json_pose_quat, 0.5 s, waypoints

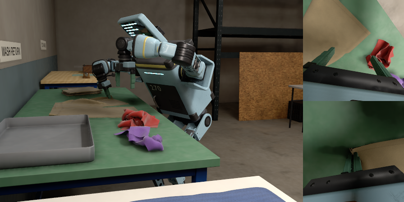R 258 -374 20, -36 4 -93, 11 99 0, 4. L 499 124 163, 0 0 -100, 0 100 0, 110. Base. Camera 1428 1330 339, -67 -72 -17, -74 68 1
{"right": {"position": [0.258, -0.374, 0.020], "rotation": [0.183, -0.055, -0.981, -0.012], "gripper": 0.004}, "left": {"position": [0.499, 0.124, 0.163], "rotation": [0.000, 0.000, 1.000, 0.000], "gripper": 0.110}, "base": [0.000, 0.000, 0.000]}

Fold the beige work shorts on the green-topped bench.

{"right": {"position": [0.242, -0.368, 0.037], "rotation": [0.246, -0.093, -0.964, -0.025], "gripper": 0.000}}
